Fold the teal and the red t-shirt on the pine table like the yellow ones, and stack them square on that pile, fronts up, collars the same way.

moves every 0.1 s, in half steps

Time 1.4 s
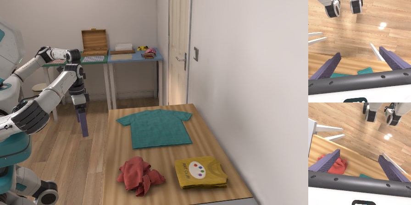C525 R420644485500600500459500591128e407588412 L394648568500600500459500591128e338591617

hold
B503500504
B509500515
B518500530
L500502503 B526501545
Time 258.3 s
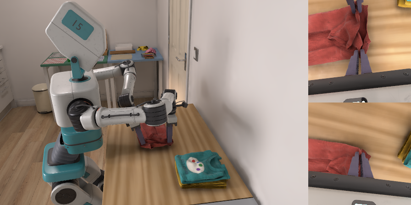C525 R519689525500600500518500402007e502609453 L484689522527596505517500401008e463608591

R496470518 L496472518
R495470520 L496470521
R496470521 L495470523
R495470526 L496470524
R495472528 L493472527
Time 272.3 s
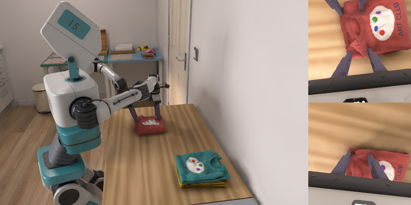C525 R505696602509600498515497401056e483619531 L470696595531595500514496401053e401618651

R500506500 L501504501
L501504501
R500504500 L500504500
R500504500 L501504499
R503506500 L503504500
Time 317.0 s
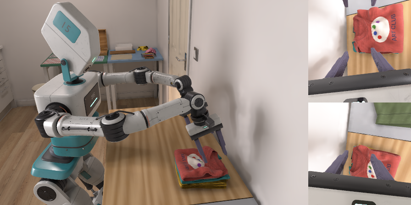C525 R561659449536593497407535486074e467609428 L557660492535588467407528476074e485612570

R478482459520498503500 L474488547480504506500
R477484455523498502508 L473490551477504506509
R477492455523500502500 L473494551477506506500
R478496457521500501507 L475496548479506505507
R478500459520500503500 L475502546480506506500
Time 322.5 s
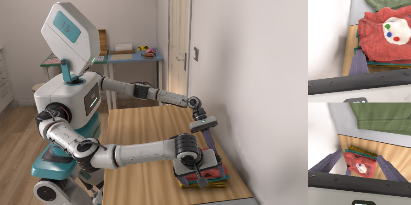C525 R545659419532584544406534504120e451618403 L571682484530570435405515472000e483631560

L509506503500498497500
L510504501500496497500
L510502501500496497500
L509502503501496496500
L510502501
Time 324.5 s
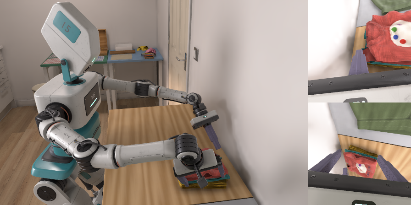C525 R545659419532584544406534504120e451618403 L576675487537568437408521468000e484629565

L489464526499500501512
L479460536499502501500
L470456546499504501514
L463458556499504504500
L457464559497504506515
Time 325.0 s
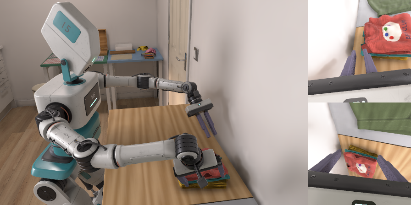C525 R545659419532584544406534504120e451618403 L569664499535568436407519469033e486626585

L454472556496506504500
L454480553497506506519
L453486552497506506500
L453488549497506506522
L451490547496508507500
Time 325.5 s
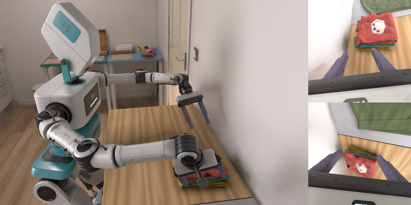C525 R545659419532584544406534504120e451618403 L556659514529567432405514473081e481627606

L450490546496508507523
L450494543497508506500
L453496540497508506520
L457498536499506507500
L462498530497506506500
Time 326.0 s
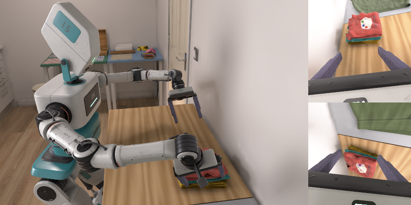C525 R545659419532584544406534504120e451618403 L544657525521567429403508479121e474628620

L476498519
L492502506500502503500
L500502500
hold
hold
hold
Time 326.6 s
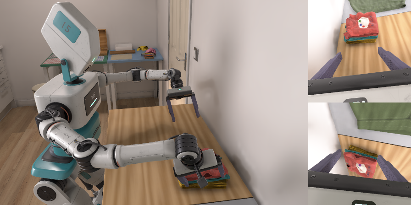C525 R545659419532584544406534504120e451618403 L542657527519567428402507480121e472629622

R500500511496500501480
R500502523492500500464
R500502528490498502500
R500502528489498503460
R501502534489498503460
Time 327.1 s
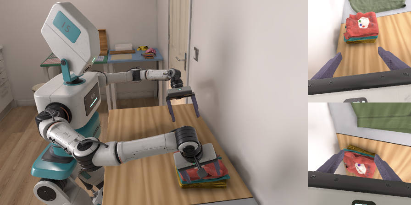C525 R545659424530587538405533501089e451617403 L542657527519567428402507480121e472629622

R502502532487498502463
R503504534487498502500
R503506537486498503484
R503508537486500503500
R505508535486500503485
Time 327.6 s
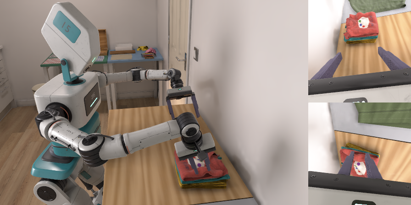C525 R546661434528592527405530496036e454615407 L542657527519567428402507480121e472628622

R506510537485498504500
R508512541485498504494
R509518542483498506500
R511522541483500506500
R513522535485500504500
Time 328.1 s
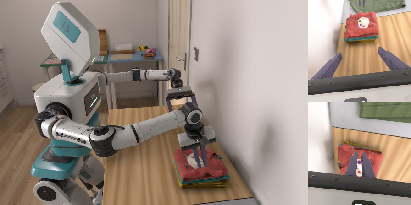C525 R548665445523597513403524490014e462613416 L542657527519567428402507480121e472628622

R512522528487500504500
R509524517490500504500
R507526510494500503500
R506528503496500501500
R504528501496500501500
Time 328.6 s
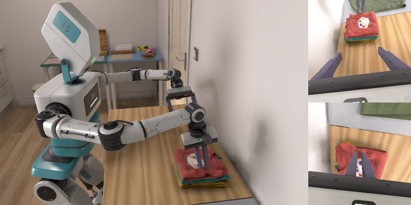C525 R551672449519598505403520489014e466614424 L542657527519567428402507480121e472628622

R506526503
R506520503497500500500
R506514500
R507510501
R510508501
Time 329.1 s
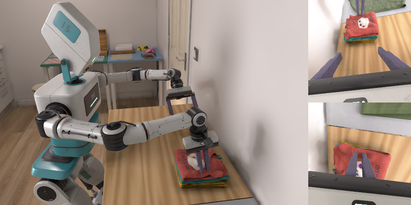C525 R553677449519598502403519488014e468616427 L542657527519567428402507480121e472629622

R511506503
R511502503500500497500
R514502503
R514502500500500497500
R514502503500500497500
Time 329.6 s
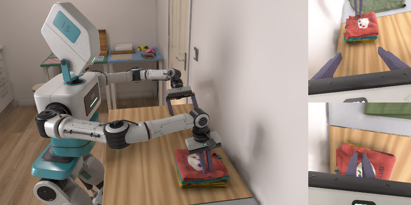C525 R556678450520598503403520488014e469617430 L542657527519567428402507480121e472629622

R513500501501500496500
R511500503
hold
hold
R501500499
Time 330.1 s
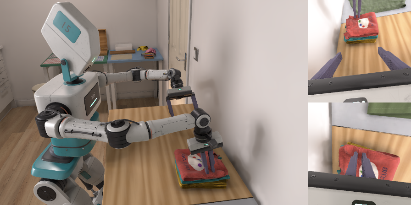C525 R558678450522598503403522488014e470617432 L542657527519567428402507480121e472629622

hold
hold
hold
R500490500
R500480500499500499500
R499474501
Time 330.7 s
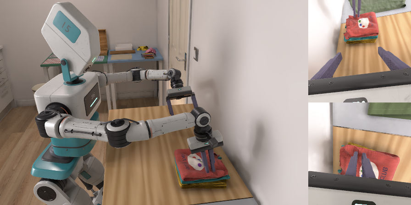C525 R558676450523597503403523488014e470616432 L542657527519567428402507480121e472629622

R496472499
R497468497
R496464496500500500506
R491460494
R484456488503500500526
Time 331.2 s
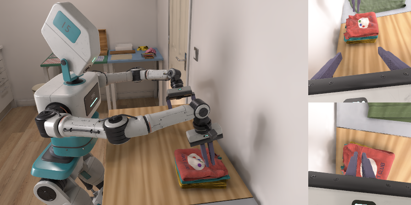C525 R557667449523597502403523488014e469612431 L542657527519567428402507480121e472629622

R476452479506500500500
R467450471507500501540
R461448465508500500522
R457450461507500498519e467478443
R456454463506500500500e464478448
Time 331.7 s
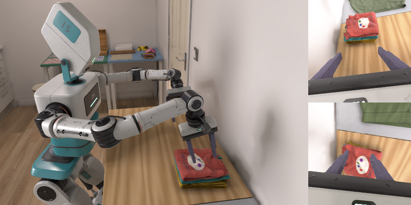C525 R548653441524597508404525489080e461607418 L542657527519567428402507480121e472629622

R457460467506500500513
R460464470
R460466470503500500511
R460470472503500500500
R460474472503500500509
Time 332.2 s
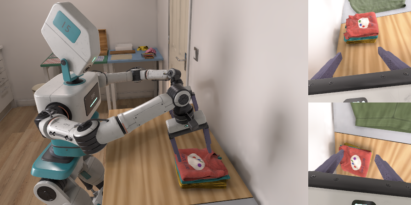C525 R536643433525596511404526490104e452604406 L542657527519567428402507480121e472629622

R463478475503500500500
R464480477501500499507
R467484479501500499500
R471486483
R484492490
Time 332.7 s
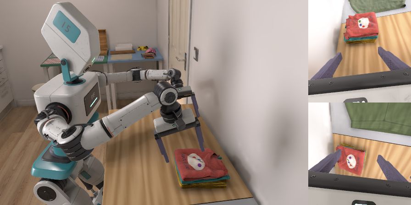C525 R527638427526596513404528491120e443604399 L542657527519567428402507480121e472629622

R494498497
hold
hold
hold
hold
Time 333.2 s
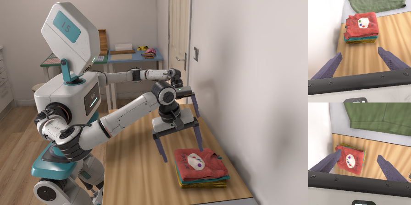C525 R526637427526596513404527491120e443604399 L542657527519567428402507480121e472628622

hold
hold
hold
hold
hold
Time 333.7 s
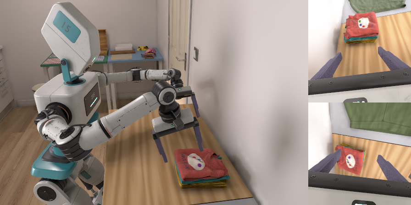C525 R526638427526596513404527491120e443604399 L542657527519567428402507480121e472628622

done
